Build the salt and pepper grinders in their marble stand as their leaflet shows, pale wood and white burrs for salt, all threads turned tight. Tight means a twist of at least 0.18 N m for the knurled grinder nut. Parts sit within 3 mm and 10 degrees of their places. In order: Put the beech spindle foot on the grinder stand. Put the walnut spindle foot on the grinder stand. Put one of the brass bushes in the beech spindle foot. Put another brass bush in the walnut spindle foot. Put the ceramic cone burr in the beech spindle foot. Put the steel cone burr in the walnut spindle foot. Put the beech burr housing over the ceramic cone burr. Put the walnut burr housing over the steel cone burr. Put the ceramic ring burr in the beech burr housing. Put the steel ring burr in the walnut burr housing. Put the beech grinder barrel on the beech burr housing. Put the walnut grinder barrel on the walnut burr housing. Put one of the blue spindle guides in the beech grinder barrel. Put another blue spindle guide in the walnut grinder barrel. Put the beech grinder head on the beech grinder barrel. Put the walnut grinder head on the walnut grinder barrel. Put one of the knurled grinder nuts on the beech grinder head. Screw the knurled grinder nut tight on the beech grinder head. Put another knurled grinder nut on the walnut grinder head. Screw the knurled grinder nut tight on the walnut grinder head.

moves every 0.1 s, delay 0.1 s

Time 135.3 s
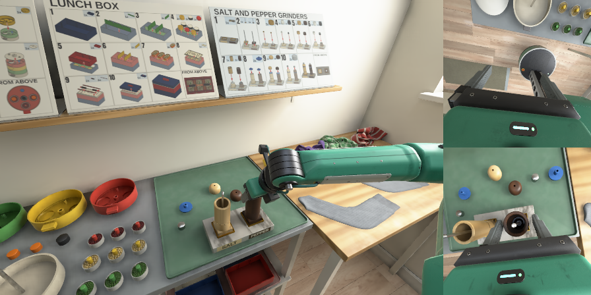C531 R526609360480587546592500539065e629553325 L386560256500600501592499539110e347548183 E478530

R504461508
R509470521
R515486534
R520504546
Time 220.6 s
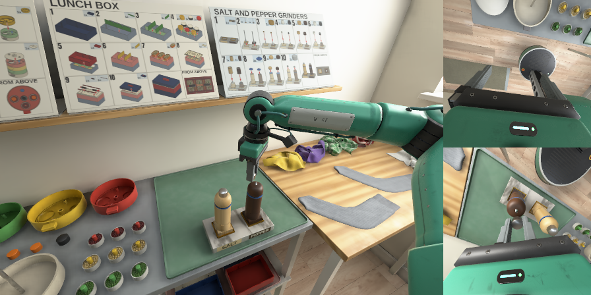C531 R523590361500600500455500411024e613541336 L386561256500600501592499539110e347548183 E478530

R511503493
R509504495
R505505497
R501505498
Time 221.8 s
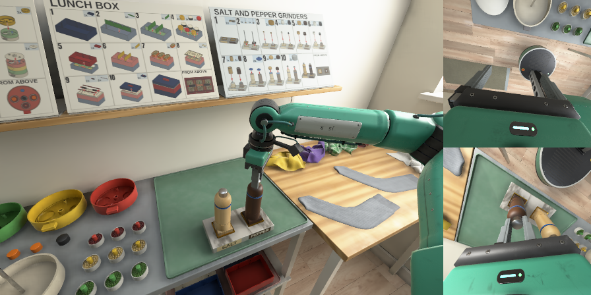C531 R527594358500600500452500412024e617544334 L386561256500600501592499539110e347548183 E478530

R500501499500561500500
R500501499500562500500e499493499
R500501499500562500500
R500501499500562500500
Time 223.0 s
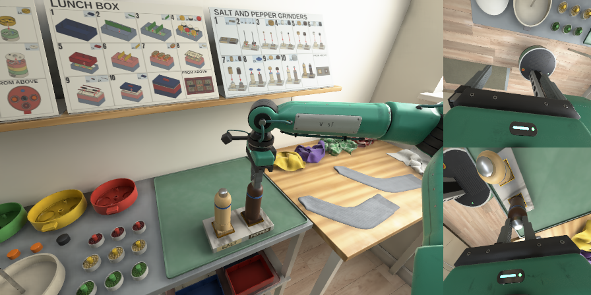C531 R526595359500600499499501600024e616538333 L386561256500600501592499539110e347548184 E478530

R501501500501561499500e498493499
R502501500501561499500
R502501500501562499500
R502501500500562500500e499493498
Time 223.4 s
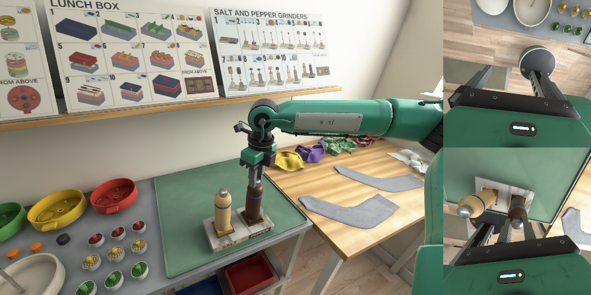C531 R526595359500600500576500565024e615535332 L386561256501600501592499539110e347548184 E478530

R502501500500562500500
R502501499500561499500
R502501499500562499500e497492499
R502501499500562499500
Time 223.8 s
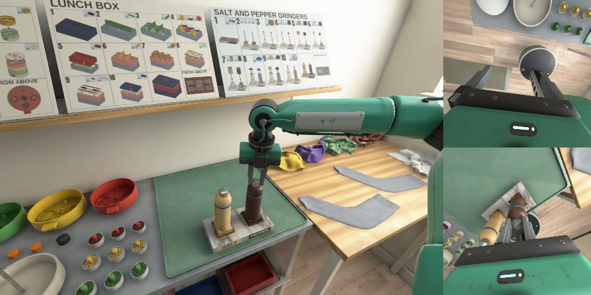C531 R526595359499600500598501482024e616533331 L386560256500600501592499539110e347548184 E478530

R502501499500562499500
R502501498500561499500e497491498
R501501498500562500500
R501501498500558500500
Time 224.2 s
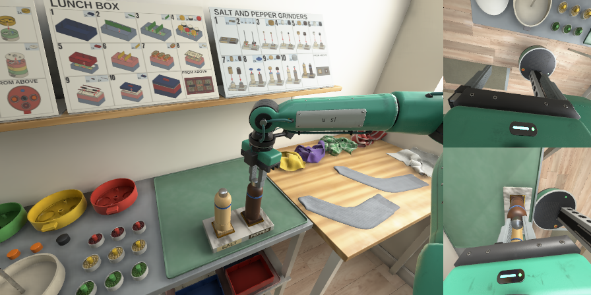C531 R526595359500600500548501412024e615529330 L386561256501600501592499539110e347548183 E478530

R501501499499537500500
hold
hold
R501501499500500500500
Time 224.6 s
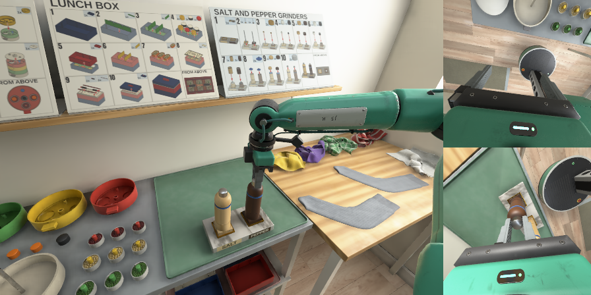C531 R527595359500600500505500400024e615528329 L386560256501600501592499539110e347548184 E478530

hold
hold
R501501499500499500513
Re498496500
hold
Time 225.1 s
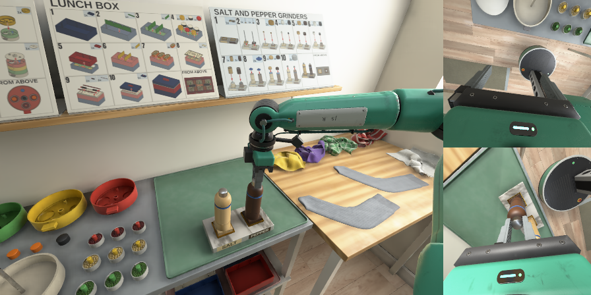C531 R527595359500600500505500400037e615527329 L386560256500600501592499539110e347548184 E478530

R500498499500500500500
R500499499500496500500
R501499499500475500500
R501500500500453500500
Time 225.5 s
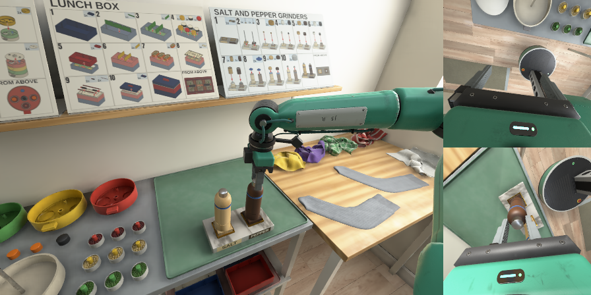C531 R526595359500600500507500400037e615527329 L386561256501600501592499539110e347548183 E478530

R500499500500442500500e500508504
R500499500500439500500
R500499500500438500500e500507503
R500500500500438500500
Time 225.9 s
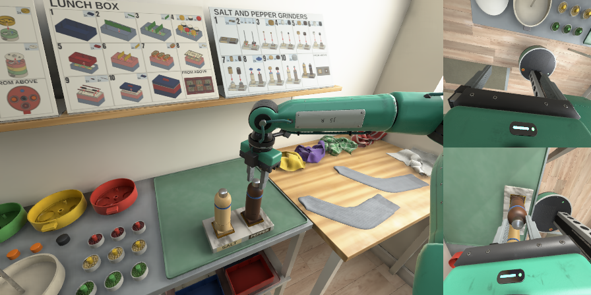C531 R526595359500600500580500440037e615531331 L386561256501600501592499539110e347548183 E478530

R500499499500437501500e500505502
R500499499500438501500
R500499499500439500500
R500500499500438500500
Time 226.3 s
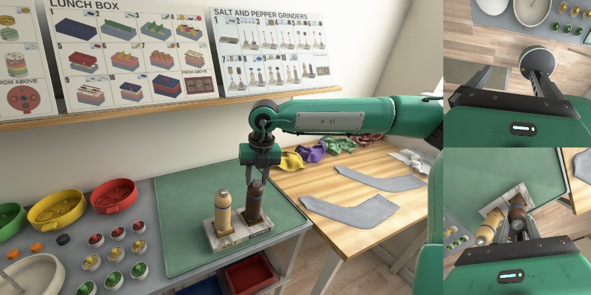C531 R526595359500600500599500515037e616533331 L386561256500600501592499539110e347548183 E478530

R500500499500439500500e499505503
R500499498500438500500
R500498498500438500500
R501499498500438501500e500505501
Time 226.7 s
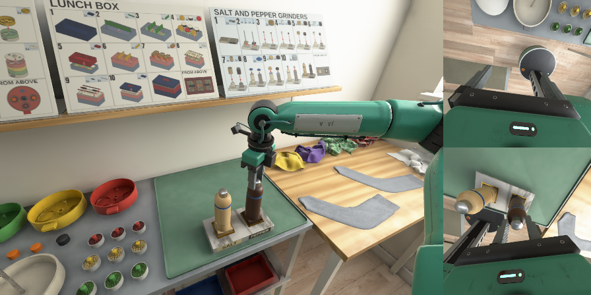C531 R526595359500600500551500586037e615536332 L386561256500600501592499539110e347548183 E478530

R501500498499439501500
R501499498500438500500
R501500499500438500500e498506503
R501499499500438500500
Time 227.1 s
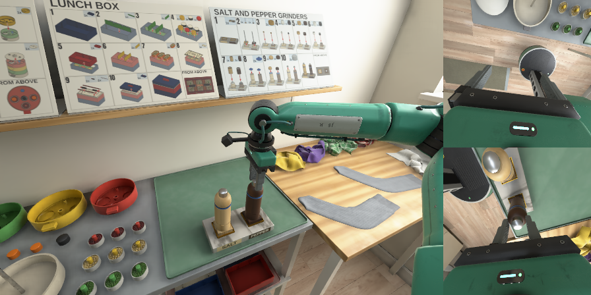C531 R526595358500600500466500594037e616539333 L386561256501600501592499539110e347548183 E478530

R501499499500438500500
R502499498500439500500e501505501
R502500498499438500500
R501499499499438500500
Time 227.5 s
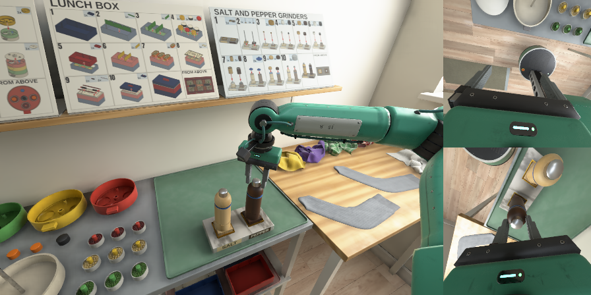C531 R526595358500600500403500523037e616541333 L386561256501600501592499539110e347548183 E478530

R501499500500438500500e501504501
R502499500500438501500
R502499499500438500500
R501500499500443500500e499504502
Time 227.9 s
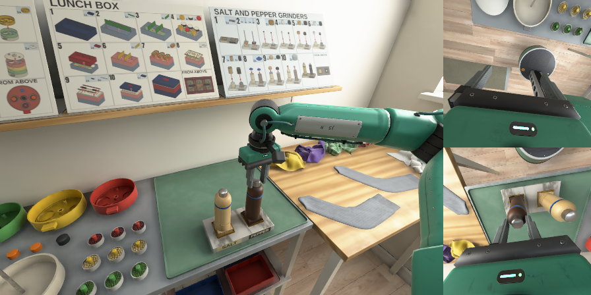C531 R527595358500600500421500438037e617544334 L386561256501600501592499539110e347548183 E478530

R501500500500463500500
hold
hold
hold
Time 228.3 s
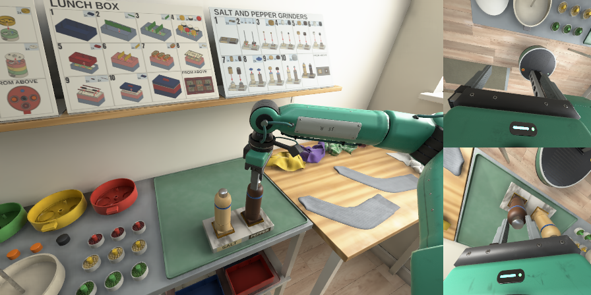C531 R527595358500600500455500411037e617544334 L386561256500600501592499539110e347548183 E478530

R500499499500500500463
hold
hold
hold
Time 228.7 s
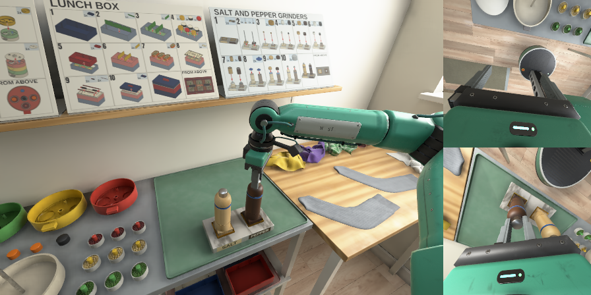C531 R526595358500600500455500411025e617544334 L386561256500600501592499539110e347548183 E478530

R501499499500513500500
R501499499500537500500
R500499499500555500500e499493499
R500499499500561500500
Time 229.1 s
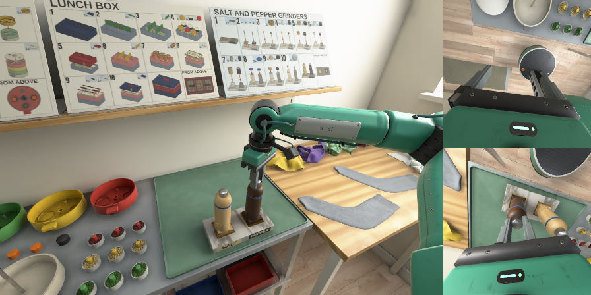C531 R526595358500600500428500431025e617544334 L386561256501600501592499539110e347548183 E478530

R500499499501562500500
R500499499501562500500e498495500
R499499499500562500500
R499499499500562500500
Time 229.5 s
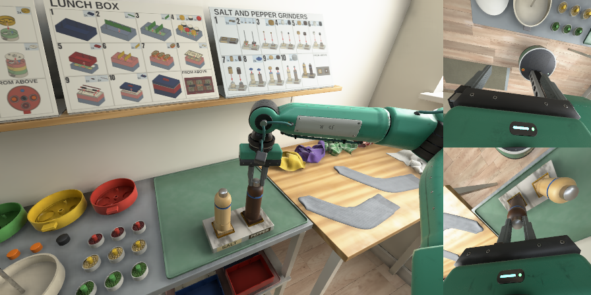C531 R526595358500600500401500512025e616542333 L386561256500600501592499539110e347548183 E478530

R500499499501562500500e498494499
R500499500501561500500
R500499500500562500500e498492499
R500499500500561500500
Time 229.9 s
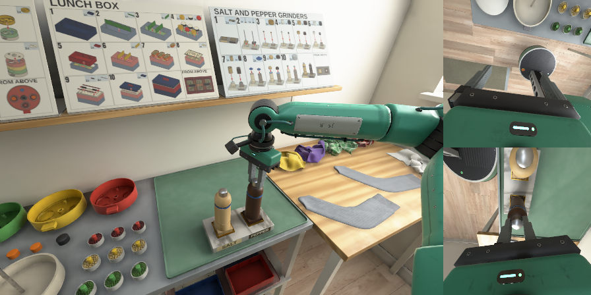C531 R526595358500600500446500584025e616539333 L386560256500600501592499539110e347548183 E478530

R501499500501562500500
R501499500501562500500e498494499
R501499500500562500500
R501499500500562500500
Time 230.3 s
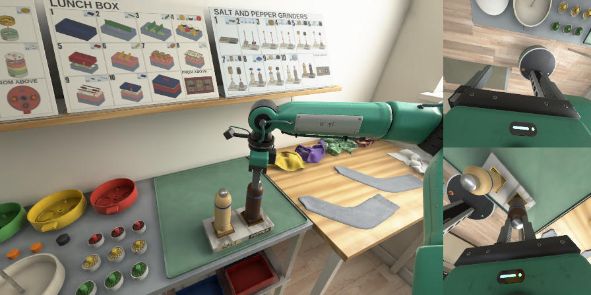C531 R526595359500600500531500595025e616537332 L386561256500600501592499539110e347548183 E478530

R501499500500562499500e499493499
R501499500500562499500
R501500499500562499500e497491499
R502500499500561500500
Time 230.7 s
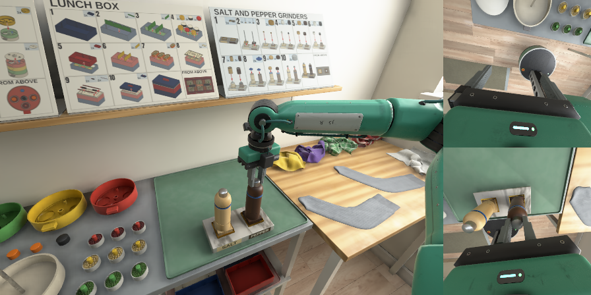C531 R526595359500600500593500536025e615535332 L386561256500600501592499539110e347548183 E478530

R502500499500561500500e498492498
R502499499500562500500
R501499499500562499500
R501500498500561499500e496491499
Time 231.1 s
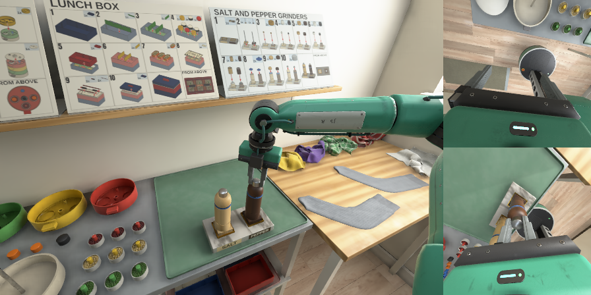C531 R526595359500600500581500441025e615531331 L386561256500600501592499539110e347548183 E478530

R501500498500562500500
R501500498500562500500
R501499499500549500500e498492498
R501499499499525500500
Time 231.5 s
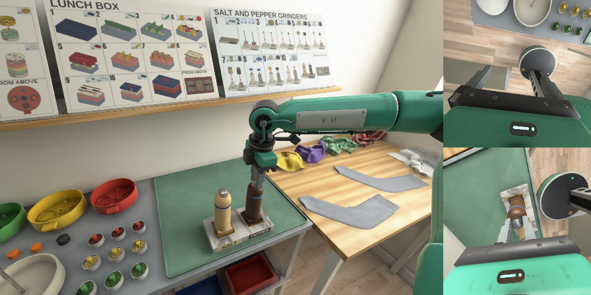C531 R527595359500600501518501402025e615529330 L386561256500600501592499539110e347548183 E478530

hold
hold
R501499499500500500512
hold
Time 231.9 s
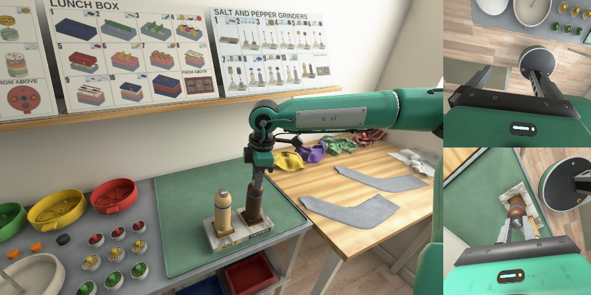C531 R527595359500600500505500400026e615527329 L386561256501600501592499539110e347548183 E478530

hold
R500500499
R500500499500496500500
R500499499500475500500
R501499500500453500500
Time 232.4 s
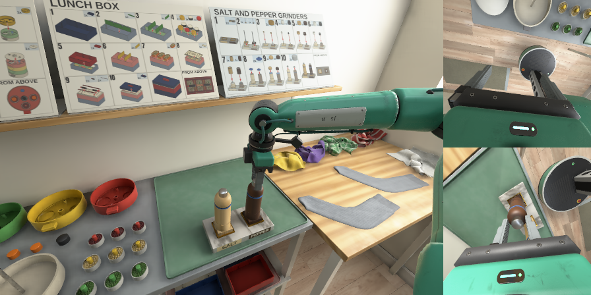C531 R526595359500600500511500401037e615528330 L386561256500600501592499539110e347548183 E478530

R501499500500441501500e501508503
R501500500500439501500
R500499500500438500500
R500500499500438500500e498507504
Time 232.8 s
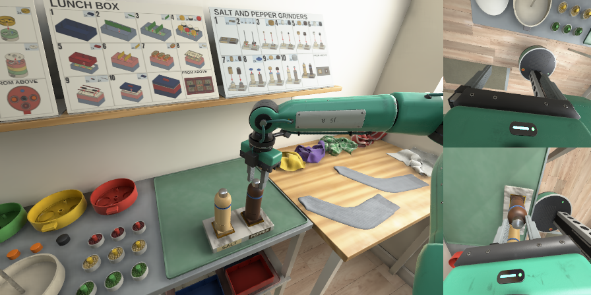C531 R526595359500600500574500432037e615531330 L386561256500600501592499539110e347548183 E478530

R499499499500438500500
R500499499500438500500
R500499499500438501500e499507503
R500500499500438501500
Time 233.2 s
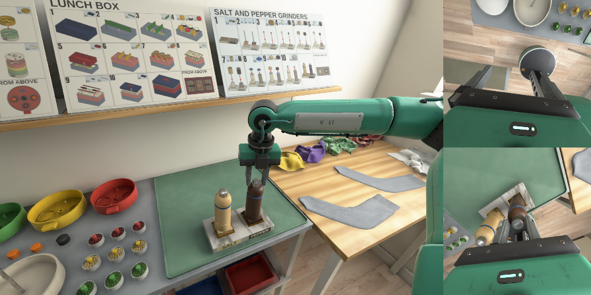C531 R526595359500600500599500514037e615534332 L386561256501600501592499539110e347548183 E478530

R500499499500438501500e499504502
R500499498500439500500
R500499498500438500500
R501499498500439500500e500506502
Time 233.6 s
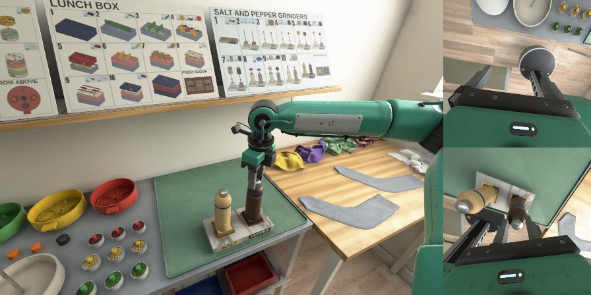C531 R526595359500600500542500591037e616537333 L386561256500600501592499539110e347548183 E478530

R501499499500438500500
R501499498500438500500e500506502
R501500498499438500500
R501500499499438501500e500504501
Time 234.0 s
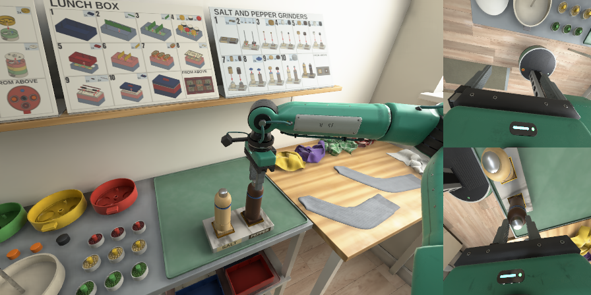C531 R526595358500600500456500590037e616540333 L386561256501600501592499539110e347548183 E478530

R501499499500438501500
R502499499500439500500
R502499498500438500500e500506502
R501499499500438500500
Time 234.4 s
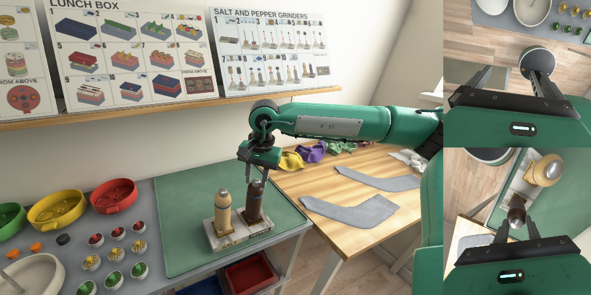C531 R526595358500600500406500533037e616541333 L386560256500600501592499539110e347548183 E478530

R501499499500439500500e500502501
R502500499500438500500
R502499500500438500500
R501499500500443500500e499504502
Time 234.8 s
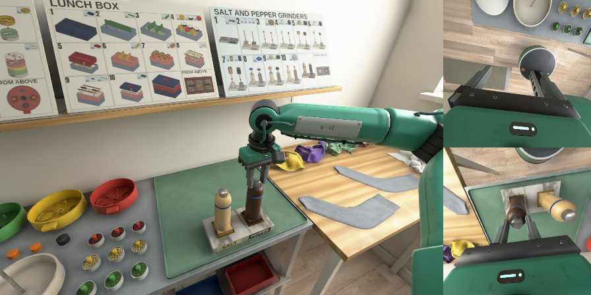C531 R526595358500600500415500448037e617543334 L386561256501600501592499539110e347548183 E478530

R501499500500463500500
hold
hold
R501499499500500500500
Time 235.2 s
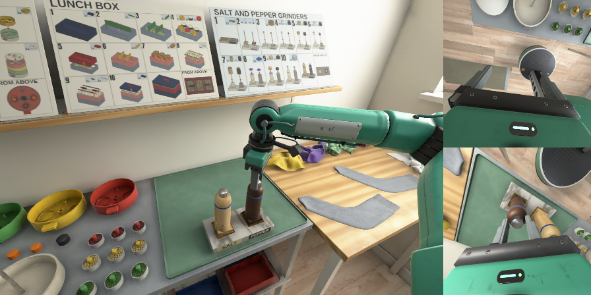C531 R527595358500600500455500411037e617544334 L386561256500600501592499539110e347548183 E478530

hold
hold
R500500499500500500463
hold
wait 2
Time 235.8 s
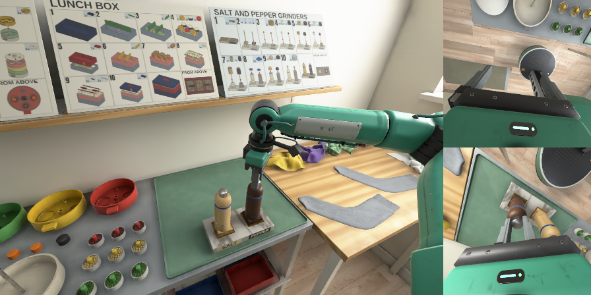C531 R527595358500600500455500411025e617544334 L386561256500600501592499539110e347548183 E478530

R501499499500504500500
R500500499500525500500
R500500499500548500500e499496500
R500500499500560500500
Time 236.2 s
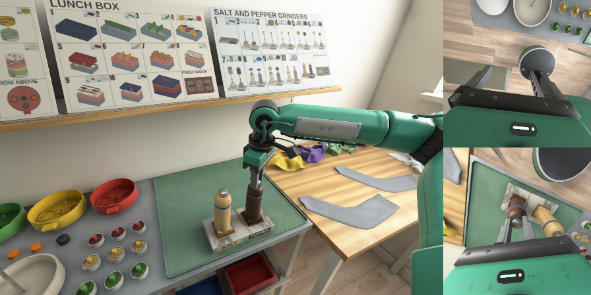C531 R526595358500600500436500423025e617544334 L386561256500600501592499539110e347548183 E478530

R500500499500562500500
R500500499500561500500e499494499
R500500499500562500500
R500500499500562500500
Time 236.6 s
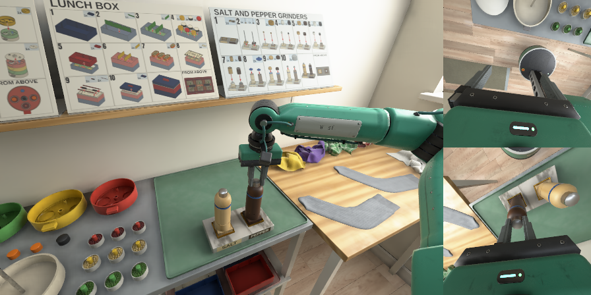C531 R526595358500600500400500501025e616542334 L386561256500600501592499539110e347548183 E478530

R499500500500561500500e498494500
R500500500500561500500
R500500500500562499500
R500500500500562499500e498494500
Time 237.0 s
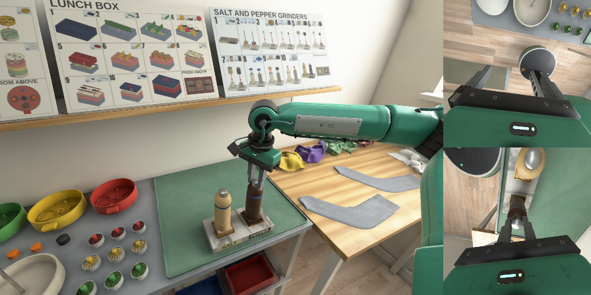C531 R526595358500600500446500584025e616540333 L386561256500600501592499539110e347548183 E478530

R500500500500562500500
R501500500501561500500e498493499
R501500500500562500500
R501500500500562500500e498493499
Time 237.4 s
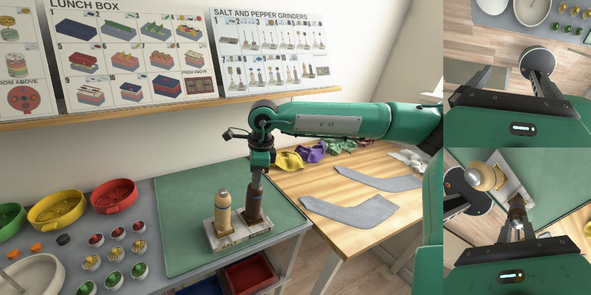C531 R526595359500600500531500595025e616537333 L386561256500600501592499539110e347548183 E478530

R501500500500562499500
R501500499500561499500
R502500499500562500500e498493498
R502500499500562500500
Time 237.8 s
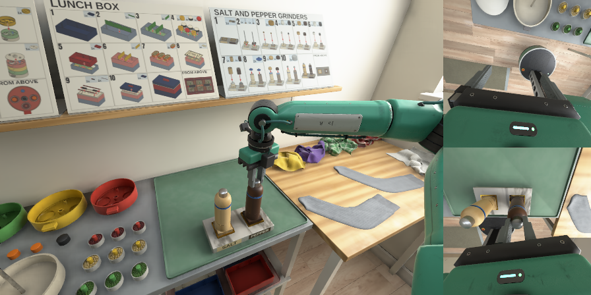C531 R526595359500600500589500546025e615535332 L386561256501600501592499539110e347548183 E478530

R502500499500562500500
R501500499500562499500e497492499
R501500499500562500500
R501500499500562500500e497490498
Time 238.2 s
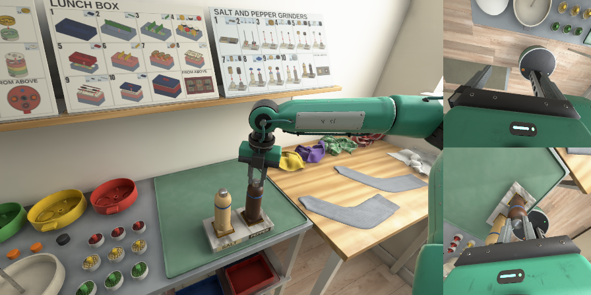C531 R526595359500600500592500460025e615532331 L386560256500600501592499539110e347548183 E478530

R501500499500561500500
R501500499500562500500
R501500499500558500500e497492498
R501500499500538500500
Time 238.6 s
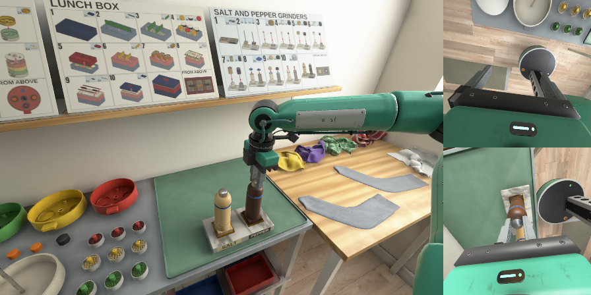C531 R527595359500600500527500404025e615529330 L386561256500600501592499539110e347548183 E478530

hold
hold
R501500499500500500500
hold
R501500499500500500512
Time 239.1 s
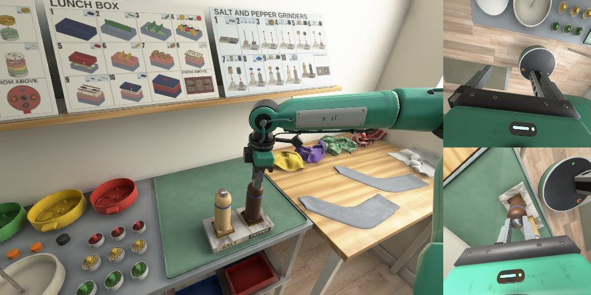C531 R527595359500600500506500400025e615527329 L386560256501600501592499539110e347548184 E478530

hold
hold
hold
R500499499500496500500
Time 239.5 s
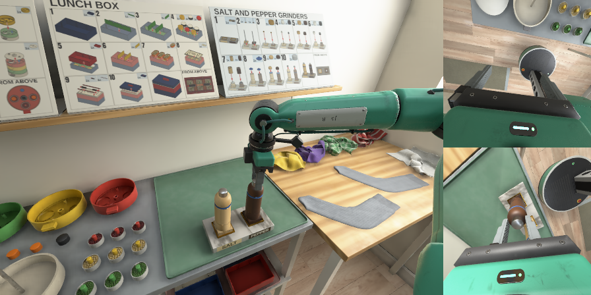C531 R527595359500600500506500400037e615527329 L386560256500600501592499539110e347548183 E478530

R500499499500476500500
R500499500500453500500
R501500500500441500500e499507504
R501500500500439500500
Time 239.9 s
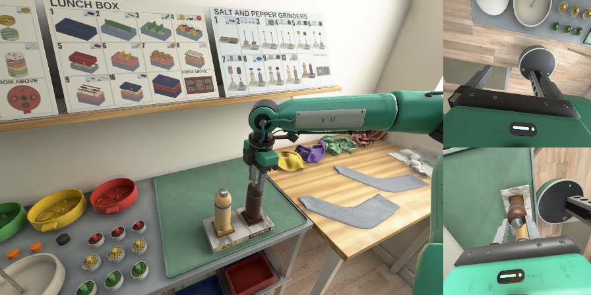C531 R526595359500600500548500412037e615529330 L386560256501600501592499539110e347548183 E478530

R500499500500438501500
R500499500499439501500e500507503
R500499499500439500500
R500499499500439500500
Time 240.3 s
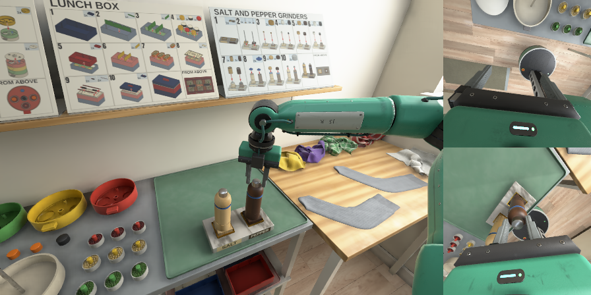C531 R526595359500600500598500481037e615532331 L386561256500600501592499539110e347548183 E478530

R500499499500438501500e499506503
R500500499500438501500
R500499498500439501500
R500500498500438500500e499506503
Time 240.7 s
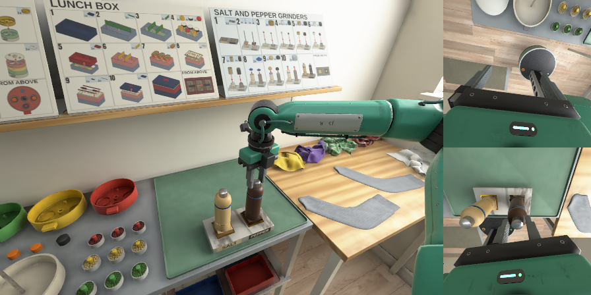C531 R526595359500600500576500565037e616535332 L386561256500600501592499539110e347548183 E478530

R500499499500439500500
R500499498500438500500
R501499498500438501500e500505501
R501499498500439501500
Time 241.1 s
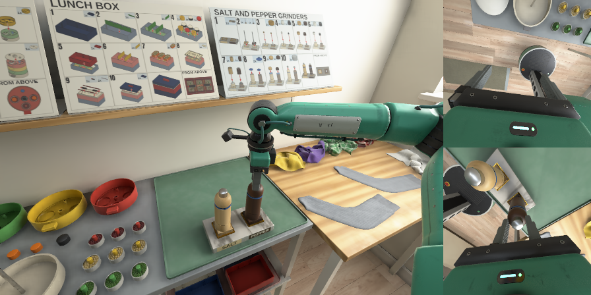C531 R526595358500600500498500600037e616538333 L386561256501600501592499539110e347548183 E478530

R501499499500439500500
R501500499500438500500e498506503
R501499499500439500500
R502499498499438500500e501504501
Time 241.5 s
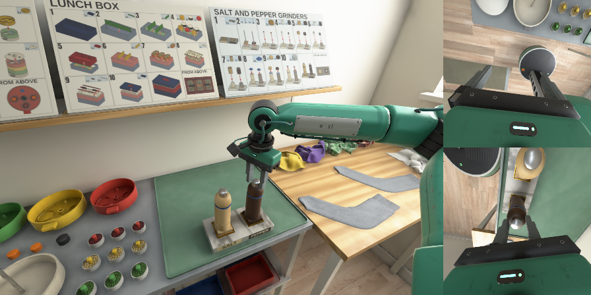C531 R526595358500600500422500562037e616540333 L386561256500600501592499539110e347548183 E478530

R502499498499438500500
R502499499500438500500
R501500500500438501500e500504501
R501500500500439501500
